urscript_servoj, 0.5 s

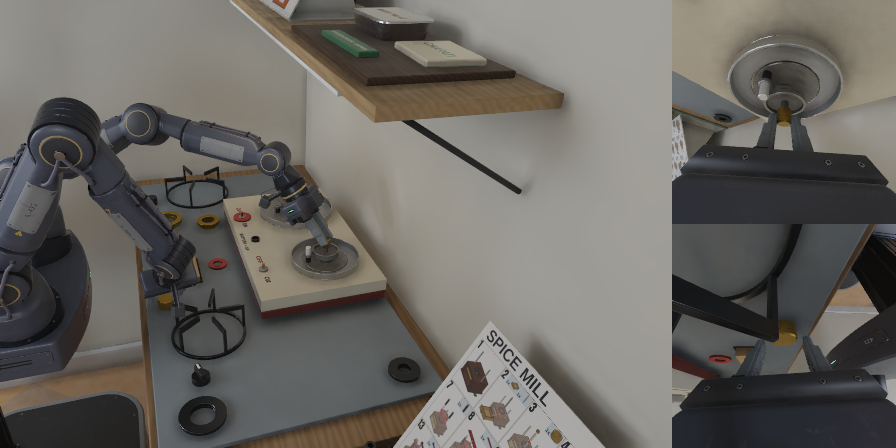R joints -5 30 -14 123 34 41 -136, 348 -114 47, -11 58 -81, -98 -18 0, 53. L joints -23 72 5 37 -16 46 -13, 725 -122 142, 46 -38 -81, 64 77 1, 20. Torso joints 473. Base. Camera 348 -1190 827, 31 81 -50, 94 -33 4
servoj([-0.0860, 0.5299, -0.2480, 2.1431, 0.5952, 0.7225, -2.3658]) # right
rq_move(131) # right
servoj([-0.4047, 1.2487, 0.0930, 0.6371, -0.2829, 0.8008, -0.2228]) # left
rq_move(209) # left
set_torso([0.473])
set_base([0.000, 0.000, 0.0000])

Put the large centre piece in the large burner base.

servoj([-0.0732, 0.5582, -0.2372, 2.1455, 0.6075, 0.6873, -2.3876]) # right
rq_move(175) # right
servoj([-0.3974, 1.2584, 0.0904, 0.6627, -0.2843, 0.7650, -0.2222]) # left
rq_move(223) # left
set_base([0.000, 0.000, -0.0001])
